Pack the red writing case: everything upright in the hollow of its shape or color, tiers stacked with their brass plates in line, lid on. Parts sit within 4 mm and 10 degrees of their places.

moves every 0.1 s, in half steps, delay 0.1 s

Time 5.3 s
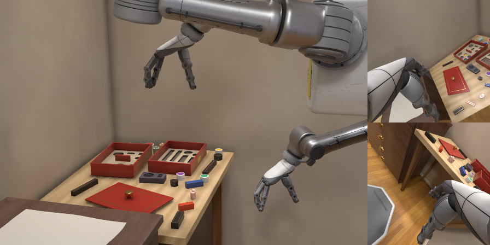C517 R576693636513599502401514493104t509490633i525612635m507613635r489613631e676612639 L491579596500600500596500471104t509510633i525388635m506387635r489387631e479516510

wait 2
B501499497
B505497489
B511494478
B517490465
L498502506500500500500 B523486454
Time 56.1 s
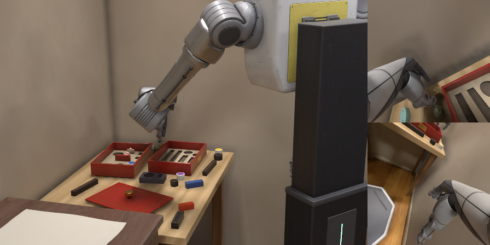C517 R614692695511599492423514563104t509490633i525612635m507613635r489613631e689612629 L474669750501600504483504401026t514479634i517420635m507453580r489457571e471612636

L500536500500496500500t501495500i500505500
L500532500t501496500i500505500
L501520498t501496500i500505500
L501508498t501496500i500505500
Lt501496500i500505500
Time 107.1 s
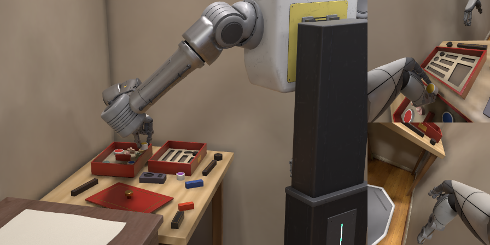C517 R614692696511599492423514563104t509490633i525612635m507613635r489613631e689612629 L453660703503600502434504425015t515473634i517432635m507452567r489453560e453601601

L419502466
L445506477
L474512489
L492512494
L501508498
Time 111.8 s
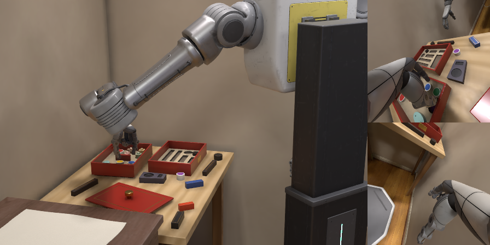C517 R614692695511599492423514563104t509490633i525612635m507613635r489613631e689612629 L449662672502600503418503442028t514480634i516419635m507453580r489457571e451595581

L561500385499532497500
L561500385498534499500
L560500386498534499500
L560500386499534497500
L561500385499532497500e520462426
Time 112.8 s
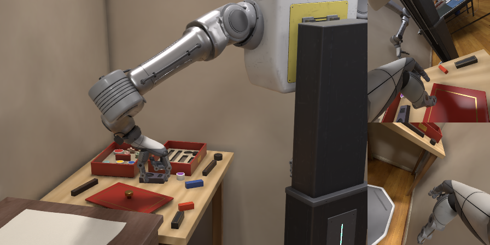C517 R614692695511599492423514563104t509490633i525612635m507613635r489613631e689613629 L478662616503600501400503494028t514480634i516419635m507453580r489457571e460573542

L561502389498532499500
L556506396498532499500
L550514406498528499500e525472465
L538528429498520499500
L525538454498514499500
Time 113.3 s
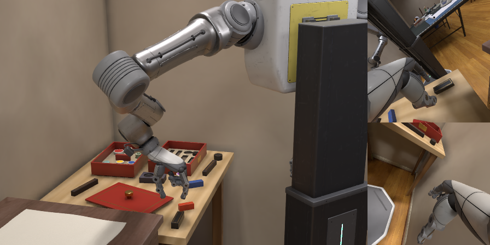C517 R614692695511599492423513563104t509490633i525612635m507613635r489613631e689613629 L492666590504600500402504520028t514480634i516419635m507453580r489457571e466563532

L513532479
L507518494
L502508501
L502502501500500500500
hold
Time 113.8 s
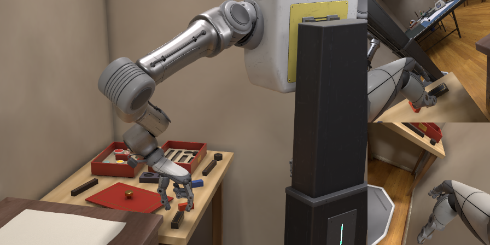C517 R614692695511599492423513563104t509490633i525612635m507613635r489613631e689613629 L493670588504600499403504522028t514480634i516419635m507453580r489457571e467566531

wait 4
L502500501
hold
L501502503
hold
hold
hold
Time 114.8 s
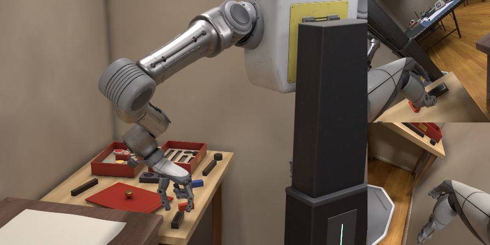C517 R614692695511599492423513563104t509490633i525612635m507613635r489613631e689613629 L493671588504600499403504522028t514480634i516419635m507453580r489457571e467567531

L499504502t500497500i500504500
L499512502t501495500i500505500
L501526503i500505500
L501534503499502502500t501496500i500505500
L501530503t501496500i500505500
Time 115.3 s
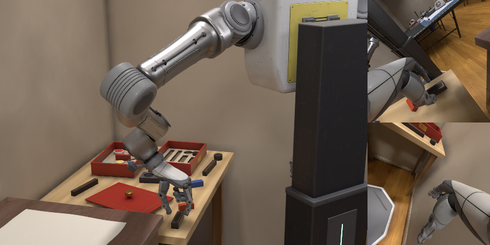C517 R614692695511599492423513563104t509490633i525612635m507613635r489613631e689613629 L492676588504600499403504522020t514475634i516424635m507453580r489457571e469571532

L499518502i500505500
L502508501t501496500i500505500
Lt500496500i500505500
Li500506500
Lt501496500i501506500
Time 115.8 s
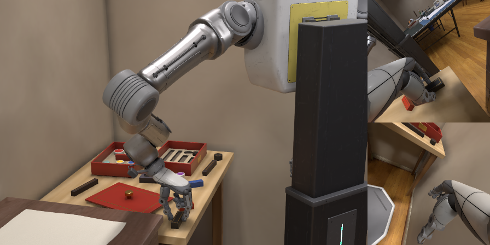C517 R614692695511599492423513563104t509490633i525612635m507613635r489613631e689613629 L492678588503600499403503523011t515470634i516432636m507453580r489457571e469574533

Lt501496500i501506500
Lt500499500i500503499
Lt501494498i501507497m500500499r500500499
Lt501490497i502511496m500500496r500500497
L501496503t501488497
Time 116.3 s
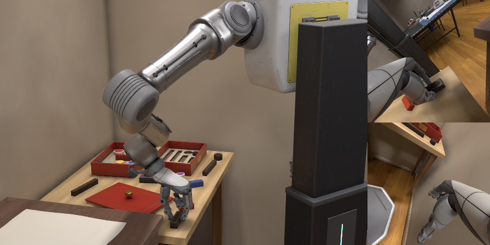C517 R614692695511599492423513563104t509490633i525612635m507613635r489613631e689613629 L492678588503600499403503523009t515469634i517435635m507452578r489457569e469574533

L500488504t501488497m500500497r500500497
L502474512t501488497i501510497m500500497r500500497
L503446534t501489497m500500497r500500497
L503426560t501489497m500500497r500500497
L502430594t501489497m500500497r500499497e469516539
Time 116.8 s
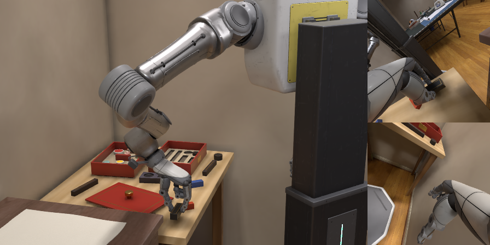C517 R614692695511599492423513563104t509490633i525612635m507613635r489613631e689613629 L493669595503600499403503523008t516468634i517435635m507452574r489457565e465570535

L504450621e470558561
L505472634499502497500t501489497m500500497r500499497e472586584
L503490638
L504498640t501489497m500500497r500499498
L505500639502500501500
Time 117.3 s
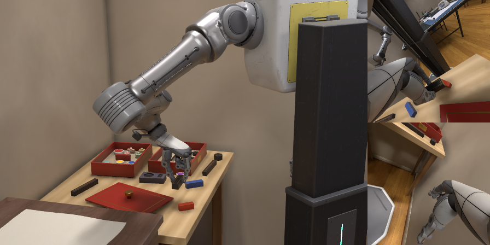C517 R614692695511599492423514563104t509490633i525612635m507613635r489613631e689613629 L493662628504600498403504524008t516468634i517435635m507452570r489455561e458589557

L506498637502502501500
L506498637t501489497m500499499r499499499e495566626
L506498637
L507498635
L504498636502502501500
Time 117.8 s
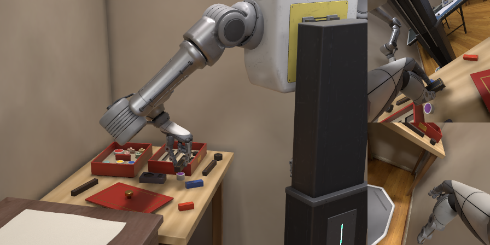C517 R614692696511599492423514563104t509490633i525612635m507613635r489613631e689613629 L495662663504600498403504525009t516468634i517435635m507451568r488454560e457605590

L504498636
L505498634502502501500
L506496632
L505496628
L506498617
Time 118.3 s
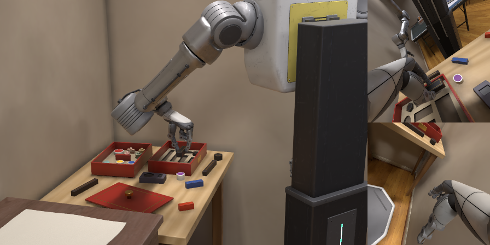C517 R614692696511599492423514563104t509490633i525612635m507613635r489613631e689613629 L496662702504600498404505526009t516468634i517435635m507451568r488454560e461607625

L504502590
L501506559504502502500
L499512528
L499514508502500501500
L499510497
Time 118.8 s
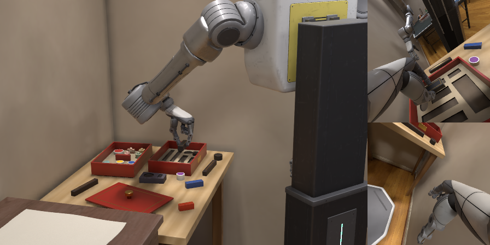C517 R614692696511599492423514563104t509490633i525612635m507613635r489613631e689612629 L496665713504600498404504527009t516468634i517435635m507451568r488454560e466605639

hold
L501500498
hold
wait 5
L500498496
hold
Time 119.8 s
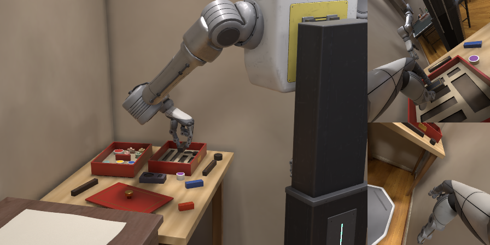C517 R614692696511599492423514563104t509490633i525612635m507613635r489613631e689612629 L496665713504600499404504527009t516468634i517435635m507451568r488454560e466606639

hold
hold
L501500498
L501504498
L501516498500498500500
L501528498
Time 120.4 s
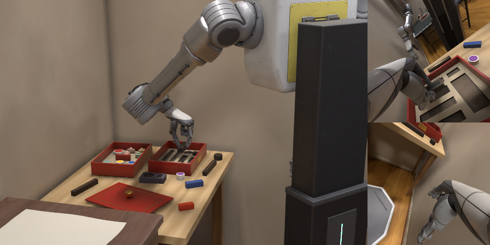C517 R614692696511599492423514563104t509490633i525612635m507613635r489613631e689612629 L496666713504600499404504527009t516468634i517435635m507451568r488454560e466606639

L503536499502498501500
L501536498
L501530498
L501522498
L501512498
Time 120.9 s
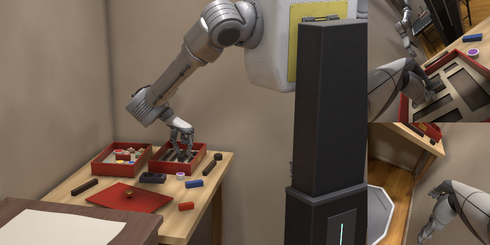C517 R614692696511599492423514563104t509490633i525612635m507613635r489613631e689612629 L496675713504600499403504526009t516468634i517435635m507451568r488454560e469608640

hold
hold
hold
L501500498t501495499i501506499
Lt500501500i500501500
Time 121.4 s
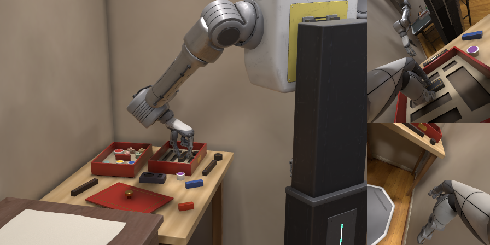C517 R614692696511599492423514563104t509490633i525612635m507613635r489613631e689612629 L496676713503600499403503526009t516468634i517435635m507451568r488454560e469609640

Li500499500
Lt500501500
L501498498t500501500i500499499
L501494498t500502500
L501486498t499505500i499495500m500500501r500500501
